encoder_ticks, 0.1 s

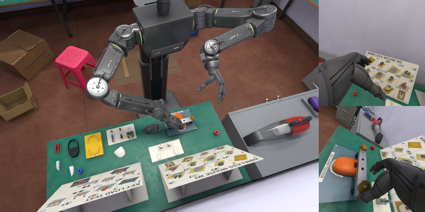R joints 82 47 -113 111 57 -31 26, 466 -96 78, 0 0 -100, 58 81 0, 65, tips 17 -4 104, 20 73 106, 6 73 106, -8 34 56, -18 33 50. L joints 115 40 -105 133 43 -73 154, 501 35 371, 42 -62 -66, -85 -53 -5, 81, tips 13 10 103, 18 -89 104, 3 -89 105, -11 -90 102, -24 -88 86. Torso joints 786. Base. Camera 823 -335 1028, -46 19 -87, 37 93 0
2982,2580,764,3307,2694,1701,2346,65,17,-4,104,20,73,106,6,73,106,-8,34,56,-18,33,50,3356,2505,850,3559,2536,1219,3797,81,13,10,103,18,-89,104,3,-89,105,-11,-90,102,-24,-88,86,786,0,0,2048

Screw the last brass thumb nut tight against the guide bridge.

2975,2584,771,3323,2673,1690,2366,48,13,4,105,20,74,106,5,73,105,-8,34,56,-17,33,50,3356,2505,850,3558,2536,1219,3796,81,13,10,103,18,-89,104,3,-89,105,-11,-90,102,-24,-88,86,786,0,0,2048
